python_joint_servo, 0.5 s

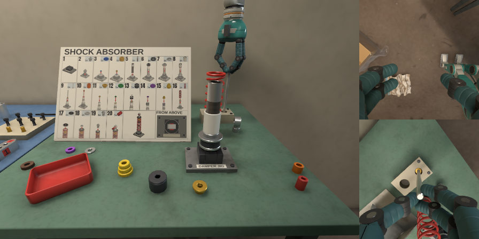R joints 79 88 -73 60 -79 86 -16, 466 -608 195, -1 -2 -100, -99 -11 1, 0, tips 0 -9 144, 12 10 147, -12 1 143. L joints 69 119 -50 114 -65 90 -71, 316 464 308, 0 0 -100, 0 -100 0, 60, tips 0 39 145, 12 -38 146, -12 -38 146. Torso joints 472. Base. Head -46 25. Camera 172 -66 277, 63 -65 -42, -72 -70 0
right.servo_j([1.374, 1.538, -1.275, 1.055, -1.373, 1.508, -0.275])
right.gripper.move(0.000)
right.move_thumb(0.000, -0.009, 0.144)
right.move_index(0.012, 0.010, 0.147)
right.move_middle(-0.012, 0.001, 0.143)
left.servo_j([1.202, 2.080, -0.870, 1.991, -1.128, 1.575, -1.242])
left.gripper.move(0.060)
left.move_thumb(0.000, 0.039, 0.145)
left.move_index(0.012, -0.038, 0.146)
left.move_middle(-0.012, -0.038, 0.146)
torso.move(0.472)
base.move(0.000, 0.000, 0.000)
head.move(-0.798, 0.431)

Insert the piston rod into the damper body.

right.servo_j([1.487, 1.551, -1.242, 1.022, -1.411, 1.652, -0.284])
right.move_thumb(0.000, 0.001, 0.140)
right.move_index(0.012, -0.002, 0.142)
right.move_middle(-0.012, -0.002, 0.142)
left.servo_j([1.201, 2.079, -0.871, 1.991, -1.128, 1.575, -1.243])
